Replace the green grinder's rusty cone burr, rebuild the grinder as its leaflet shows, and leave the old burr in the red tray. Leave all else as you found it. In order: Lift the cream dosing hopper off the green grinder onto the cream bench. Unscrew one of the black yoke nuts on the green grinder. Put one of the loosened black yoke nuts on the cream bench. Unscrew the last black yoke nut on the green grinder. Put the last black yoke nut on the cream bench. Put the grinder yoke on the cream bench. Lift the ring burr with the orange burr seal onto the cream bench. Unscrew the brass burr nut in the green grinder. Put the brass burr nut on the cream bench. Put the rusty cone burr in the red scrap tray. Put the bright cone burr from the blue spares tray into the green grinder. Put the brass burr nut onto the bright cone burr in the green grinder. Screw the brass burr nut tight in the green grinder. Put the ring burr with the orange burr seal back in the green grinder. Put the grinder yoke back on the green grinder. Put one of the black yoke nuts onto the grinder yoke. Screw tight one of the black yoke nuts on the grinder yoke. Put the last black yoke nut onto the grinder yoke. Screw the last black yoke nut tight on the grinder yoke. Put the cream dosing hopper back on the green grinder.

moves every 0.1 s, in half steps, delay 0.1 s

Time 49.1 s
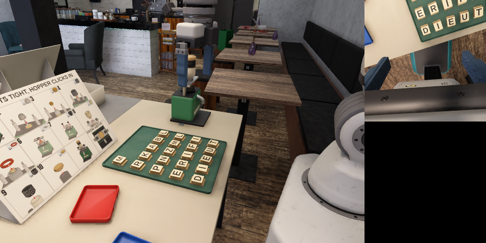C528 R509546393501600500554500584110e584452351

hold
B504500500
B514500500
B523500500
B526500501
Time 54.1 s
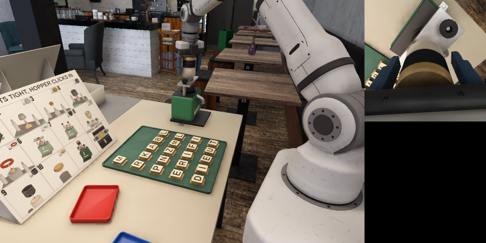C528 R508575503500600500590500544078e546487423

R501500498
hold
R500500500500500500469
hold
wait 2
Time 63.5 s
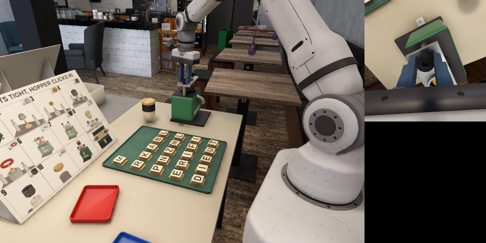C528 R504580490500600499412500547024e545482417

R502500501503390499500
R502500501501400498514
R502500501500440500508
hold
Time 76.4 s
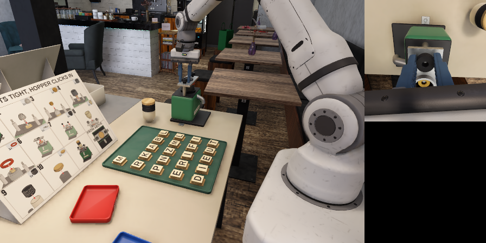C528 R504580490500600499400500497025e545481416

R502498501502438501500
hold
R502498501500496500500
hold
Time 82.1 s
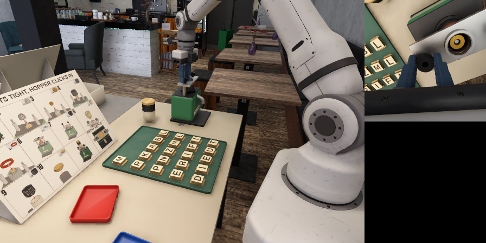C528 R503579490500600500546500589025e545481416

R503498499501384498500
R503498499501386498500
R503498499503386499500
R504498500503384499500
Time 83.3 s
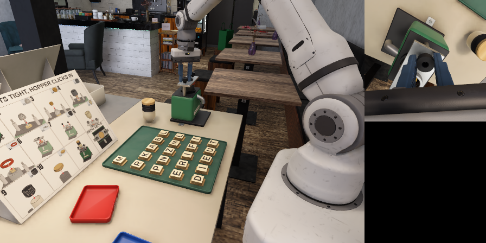C528 R504578490500600500405500470025e545481416

hold
hold
R502496501
R506482501
R512470503500506500500
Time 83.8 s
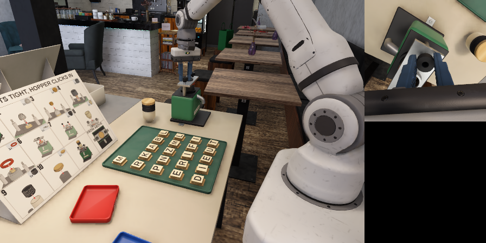C528 R504578490500600499405500470025e546480415

R524476505500534500500
R534490507500566500500
R543500512500584500500
R551504513500590500500
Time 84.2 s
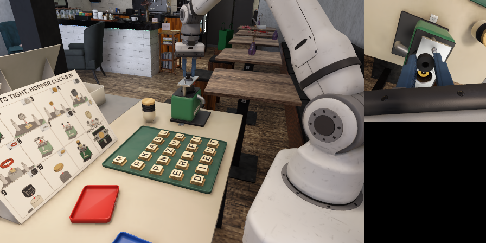C528 R510573491500600500400500504025e549478415

R558508514500592500500
R560512513500594500500
R556524513500592500500
R551536513500590500500
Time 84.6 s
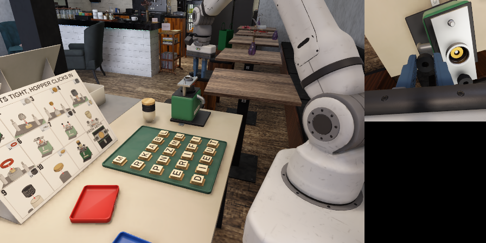C528 R522576494500600500427500568025e555478417

R553546514500590500500
R556550513500592500500
R556550513500594500500
R554554512500594500500
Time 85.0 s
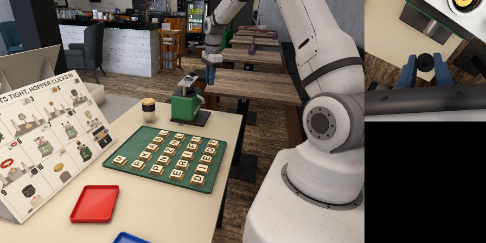C528 R534586497500600500487500599025e559480421

R554564512500594500500
R558574514500592500500
R556582513500592500500
R551582513500592500500
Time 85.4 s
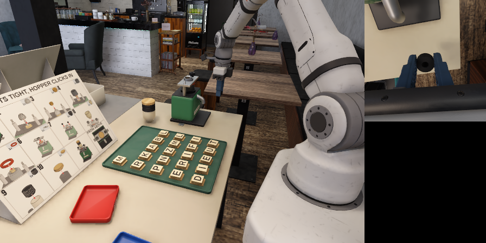C528 R546601500500600500555500584025e563487429

R543582512500578500500
R536578508500558500500
R522566506500532500500
R508550502
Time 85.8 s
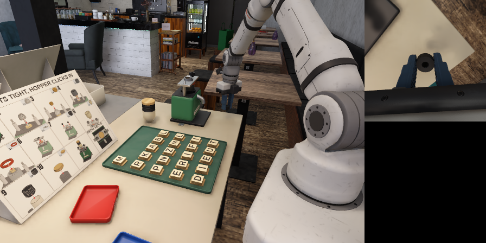C528 R555619502500600499589500545025e566497437

R502536501
R501526498
R500514500
hold
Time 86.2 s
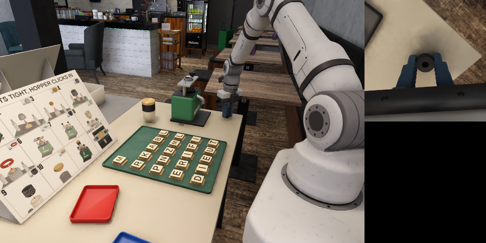C528 R555626503500600500590500544025e566500439

R500506500500500500500
hold
R500500500
hold
hold
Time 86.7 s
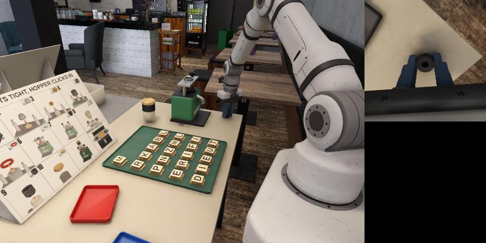C528 R555626503500600500590500544025e566500439

R500500500
R500500500500500500517
hold
hold
hold
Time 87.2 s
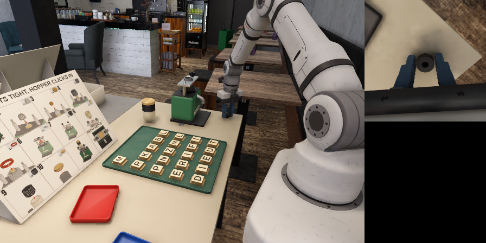C528 R555626503500600500590500544038e566500439

hold
hold
hold
R500488500
R498470499
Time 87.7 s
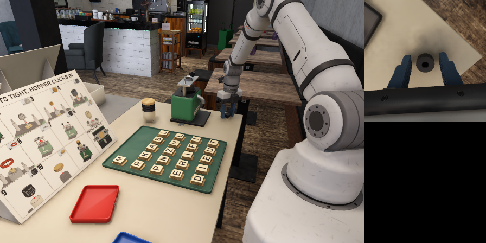C528 R555625503500600500590500544042e566499439

R490444502
R480420506
R467408509500502500500
R456404513
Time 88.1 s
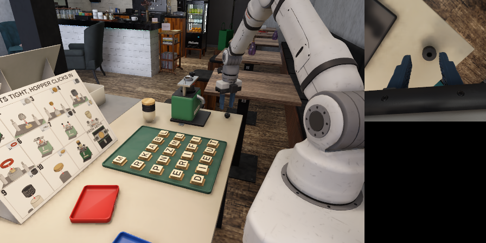C528 R551609504500600500590500543042e565491433

R450404516500502500500
R448406517
R441410517500502500500
R436414519
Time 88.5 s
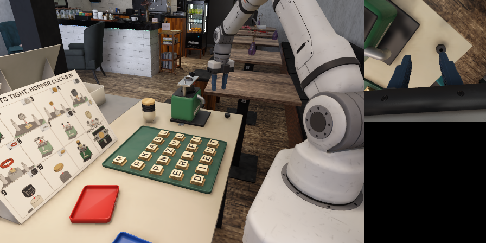C528 R540588508500600501591500542042e560486427

R430420522500502500500
R425426524500504500500
R417448525499504502500
R412474527499504502500
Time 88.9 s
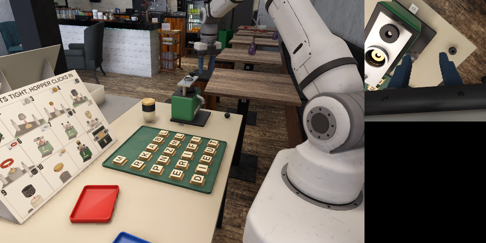C528 R523573513500600500592500539042e553489428

R432506523
R460532514
R484540506
R496536503
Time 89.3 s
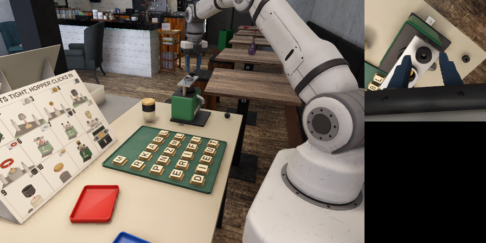C528 R513577516500600500592500538042e547497432

R500522500
R500508500
R501500498
hold
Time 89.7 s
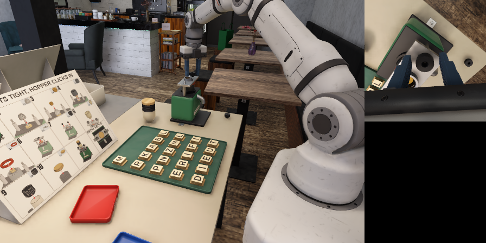C528 R512580516500600500592500538042e547498432

R500500500500500500473
hold
hold
hold
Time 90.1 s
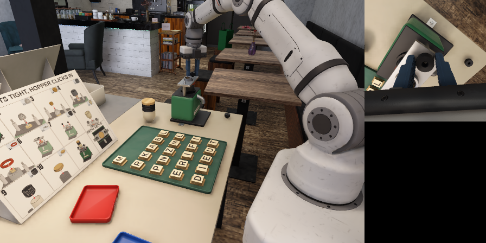C528 R512581516500600500592500538025e547498432

hold
hold
R502498501500496500500
R502498501500462500500
R502498501501418498500
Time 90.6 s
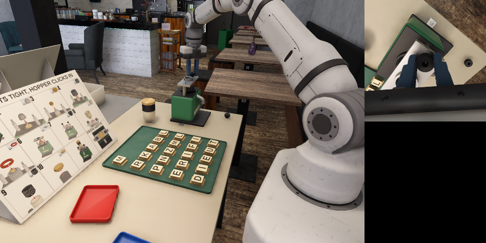C528 R512580516500600500587500549024e547498433

R502498501501396498500
R502498501501390498500
R502498501501390498500
R502498501501390498500
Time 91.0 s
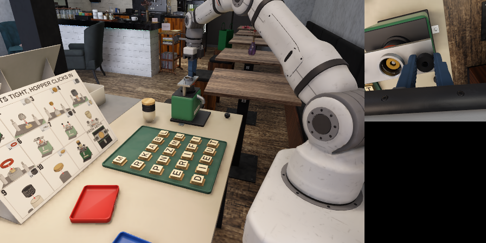C528 R512580516499600499525501597024e547499433

R502498501501390498500
R502498501503390499500
R502498501503390499500
R502498501503388499500
